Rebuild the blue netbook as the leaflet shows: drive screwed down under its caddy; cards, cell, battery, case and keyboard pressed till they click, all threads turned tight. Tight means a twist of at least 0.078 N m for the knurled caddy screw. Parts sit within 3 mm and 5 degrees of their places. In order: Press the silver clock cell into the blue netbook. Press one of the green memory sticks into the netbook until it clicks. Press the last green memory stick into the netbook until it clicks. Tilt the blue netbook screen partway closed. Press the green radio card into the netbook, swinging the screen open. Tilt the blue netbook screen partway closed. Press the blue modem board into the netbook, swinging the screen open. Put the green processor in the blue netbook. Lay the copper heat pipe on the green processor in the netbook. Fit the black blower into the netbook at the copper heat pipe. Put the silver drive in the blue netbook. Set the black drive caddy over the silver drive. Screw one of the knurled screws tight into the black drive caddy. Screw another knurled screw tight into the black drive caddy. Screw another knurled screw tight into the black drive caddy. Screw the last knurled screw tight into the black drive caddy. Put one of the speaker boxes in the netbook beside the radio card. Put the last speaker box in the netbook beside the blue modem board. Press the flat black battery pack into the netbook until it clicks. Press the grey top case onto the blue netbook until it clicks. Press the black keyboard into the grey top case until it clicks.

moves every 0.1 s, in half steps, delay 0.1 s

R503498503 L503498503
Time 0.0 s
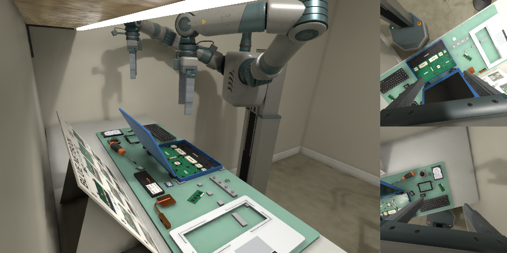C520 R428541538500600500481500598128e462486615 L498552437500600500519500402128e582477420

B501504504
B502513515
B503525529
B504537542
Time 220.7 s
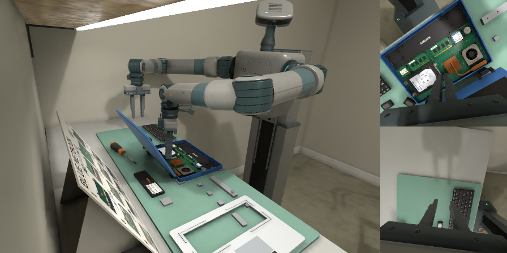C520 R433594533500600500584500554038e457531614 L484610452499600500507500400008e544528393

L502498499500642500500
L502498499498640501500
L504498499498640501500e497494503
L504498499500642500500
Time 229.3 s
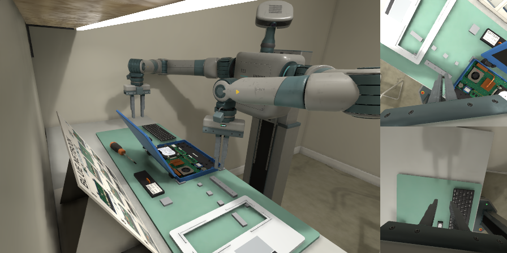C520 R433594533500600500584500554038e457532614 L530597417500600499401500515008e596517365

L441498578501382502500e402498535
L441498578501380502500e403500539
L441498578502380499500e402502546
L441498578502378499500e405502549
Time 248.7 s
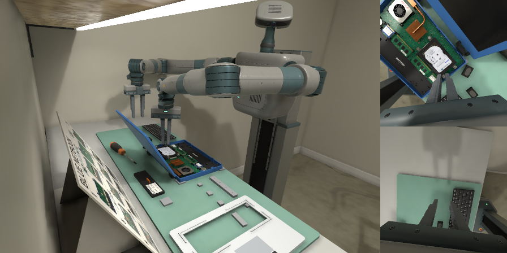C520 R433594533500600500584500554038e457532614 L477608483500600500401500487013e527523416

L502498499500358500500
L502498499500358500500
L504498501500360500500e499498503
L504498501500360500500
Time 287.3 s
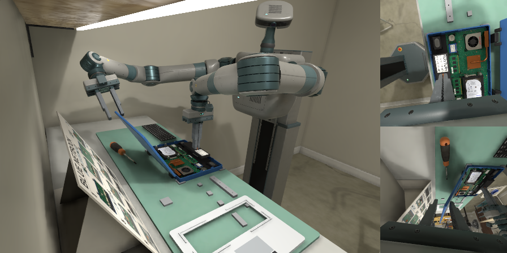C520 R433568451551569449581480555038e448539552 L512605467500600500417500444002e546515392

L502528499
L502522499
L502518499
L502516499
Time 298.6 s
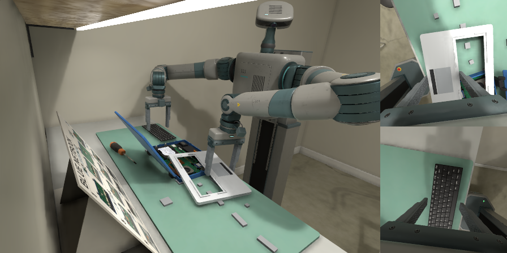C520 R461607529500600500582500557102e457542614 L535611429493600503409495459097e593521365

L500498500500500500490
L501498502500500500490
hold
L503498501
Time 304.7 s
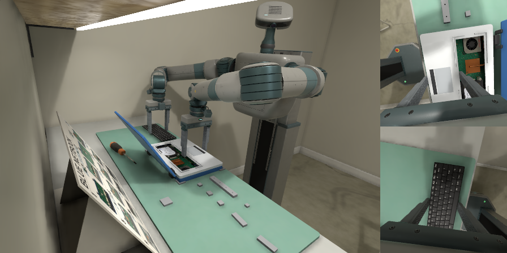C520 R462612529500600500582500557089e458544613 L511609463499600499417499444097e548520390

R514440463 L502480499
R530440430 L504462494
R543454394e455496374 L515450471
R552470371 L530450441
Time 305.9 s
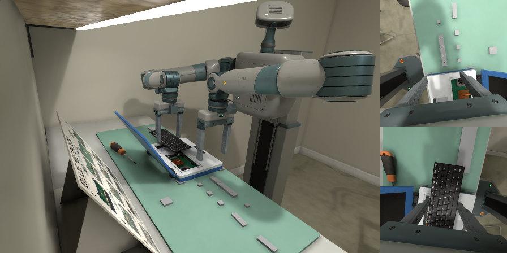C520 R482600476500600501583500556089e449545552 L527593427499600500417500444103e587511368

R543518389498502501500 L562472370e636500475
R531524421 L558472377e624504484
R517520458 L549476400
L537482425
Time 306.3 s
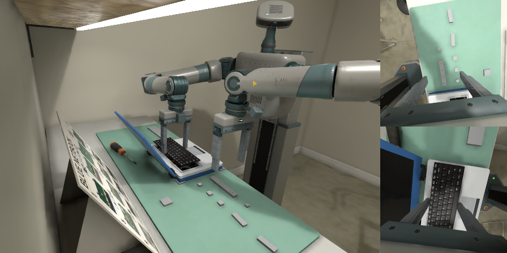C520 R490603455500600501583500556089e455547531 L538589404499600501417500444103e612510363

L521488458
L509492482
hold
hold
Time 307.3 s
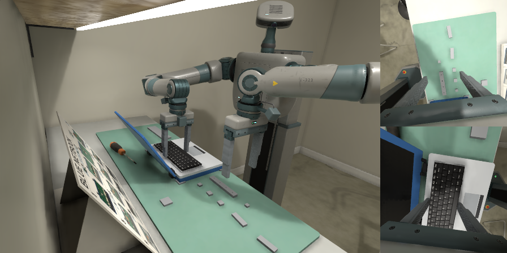C520 R491605452500600500583500556089e456548529 L543587394500600500417500444103e622511363

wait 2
R501498504
hold
R501500504
R499506504
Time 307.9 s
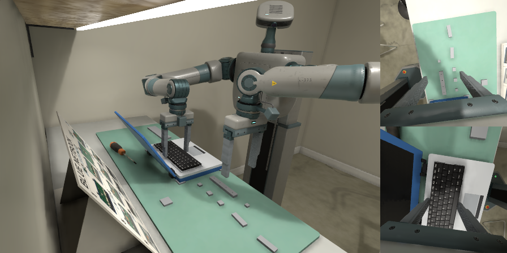C520 R491605453500600500583500556089e456548529 L543587394500600500417500444103e621511363

R499514504
R501518504
R501518502
R503520501
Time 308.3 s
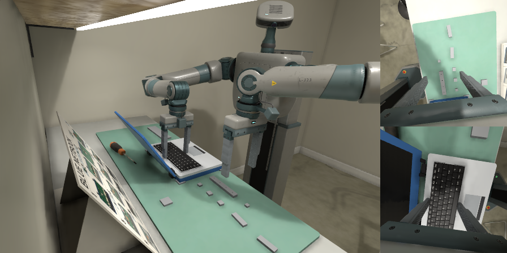C520 R491607453499600500583501556089e456549530 L542587394500600500417500444103e621511363

R503524501
hold
R503520501
R503508501
R503498501
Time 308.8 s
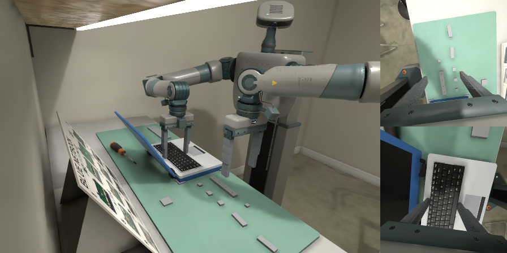C520 R491607453499600500583501556089e456549530 L543587394500600500417500444103e621511363

hold
R503496501
hold
hold
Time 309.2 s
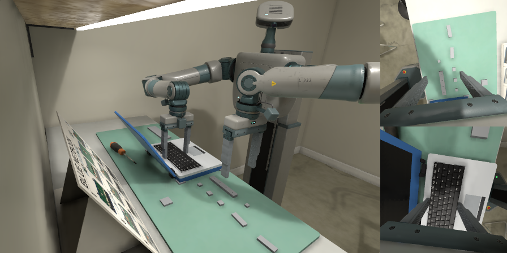C520 R491607453499600500583501556089e456549530 L542587394500600500417500444103e621511363

hold
R501498502500500500500
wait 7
R501498502500500500510
R501498502500500500509
hold
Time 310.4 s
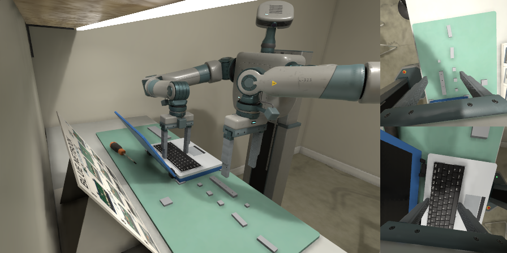C520 R491607453499600500583501556099e456549530 L543587394500600500417500444103e621511363

R501484504
R504464505499500498500
R507442521e486450509
R509428543e479432524
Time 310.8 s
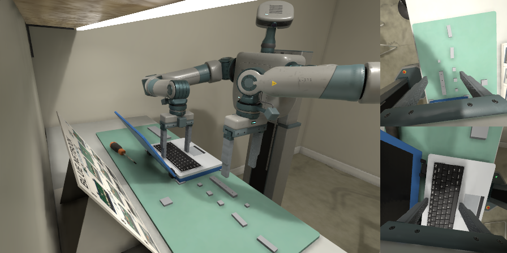C520 R491605453499600500583501556098e456548530 L543587394500600500417500444103e621511363

R513414567e475426538
R516406581500500500503e475422549
R517412577e479430548
R514430563502500499500
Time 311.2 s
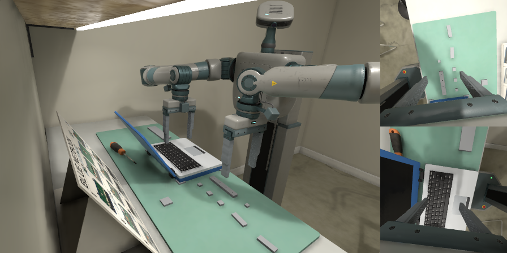C520 R493591462499600499583501556101e451535536 L543587394500600500417500444103e621511363

R510456541
hold
hold
hold
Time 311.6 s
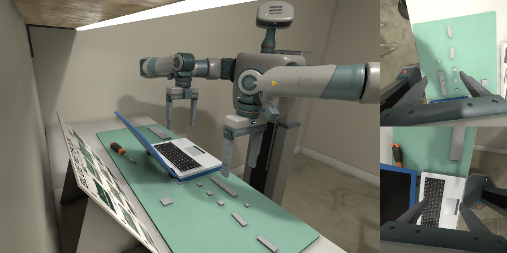C520 R494582470499600500583501556101e450528541 L543587394500600500417500444103e621511363

hold
hold
hold
hold
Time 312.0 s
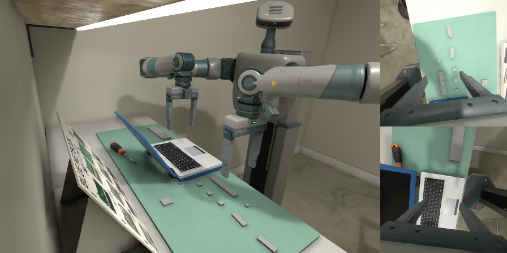C520 R494582470499600500583500556101e450528541 L543587394500600500417500444103e621511363

hold
hold
hold
hold
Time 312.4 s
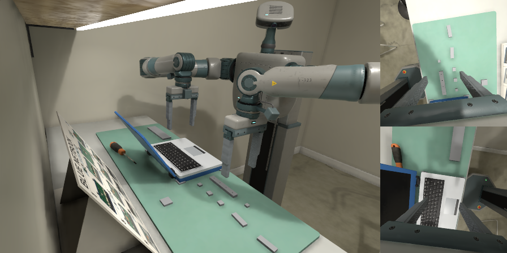C520 R494582470499600500583500556101e450528541 L543587394500600500417500444103e621511363

done
